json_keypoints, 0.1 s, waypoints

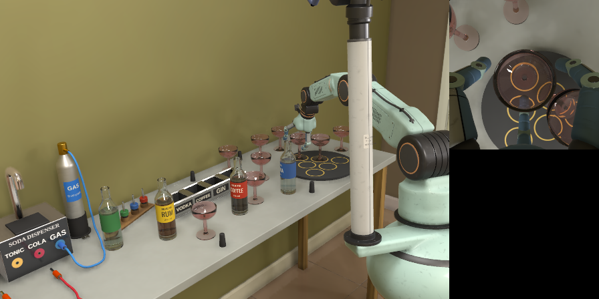R 782 52 92, 44 5 -90, -35 -91 -22, 93, tips 0 -63 146, 52 30 146, -35 20 147. Base. Camera -996 697 776, 92 -16 -35, -19 -98 -6
{"arm": {"points": [729.5, 46.1, 200.0, 802.2, 102.9, 104.9, 762.8, 0.5, 80.1], "thumb": [0.0, -62.7, 146.5], "index": [51.6, 30.0, 146.4], "middle": [-34.9, 20.3, 146.6]}, "base": [0.0, 0.0, 0.000]}

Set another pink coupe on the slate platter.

{"arm": {"points": [719.2, 44.6, 220.6, 791.8, 101.7, 125.6, 752.6, -0.8, 100.6], "thumb": [0.0, -63.3, 146.6], "index": [52.0, 30.2, 146.4], "middle": [-35.2, 20.5, 146.7]}}
